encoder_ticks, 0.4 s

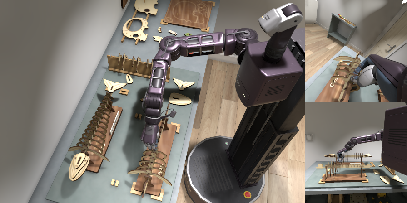R joints 82 18 -97 86 86 -38 12, 509 113 175, -11 16 -98, 52 85 8, 0, tips 13 34 104, 15 44 105, 6 38 53, -9 36 47, -18 35 43. Torso joints 739. Base. Camera 637 659 1289, -12 -57 -81, -98 21 0
2984,2256,950,3026,3021,1615,2181,0,13,34,104,15,44,105,6,38,53,-9,36,47,-18,35,43,739,0,0,2048

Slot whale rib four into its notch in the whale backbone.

2973,2253,946,3018,3016,1621,2176,0,16,51,97,17,27,97,6,38,53,-9,36,47,-18,35,43,738,0,0,2048
